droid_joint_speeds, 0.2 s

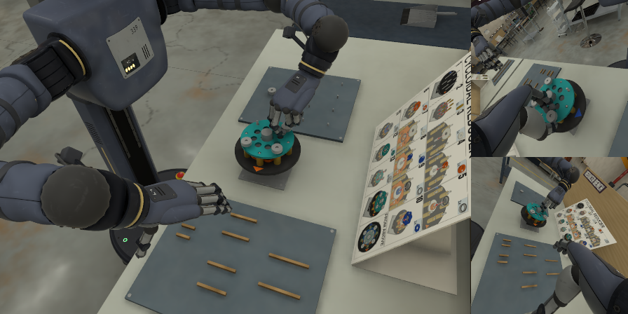R joints 112 65 -101 79 128 -79 -56, 540 -360 192, 0 0 -100, 34 94 0, 96, tips 15 -26 115, 21 119 115, 4 121 117, -12 121 113, -28 117 92. L joints 89 21 -81 69 119 -81 -64, 553 13 115, 0 0 -100, 37 93 -1, 22, tips 12 -28 124, 24 -65 126, 6 -65 125, -10 -43 56, -22 -42 51. Torso joints 641. Base. Camera 830 -571 707, -41 55 -73, 85 51 -9

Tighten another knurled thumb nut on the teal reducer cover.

[-0.01, 0.00, 0.00, -0.03, 0.01, -0.01, -0.02, 0.00, 0.000, 0.000, 0.000, 0.000, 0.000, 0.000, 0.000, 0.000, 0.000, 0.000, 0.000, 0.000, 0.000, 0.000, 0.000, 0.11, 0.52, -0.22, 1.04, -0.72, 1.15, 2.15, 0.73, 0.004, 0.007, 0.001, 0.000, 0.000, 0.000, 0.000, -0.009, 0.000, 0.000, 0.000, 0.000, 0.000, 0.000, 0.000, -0.002, 0.000, 0.000, 0.00]
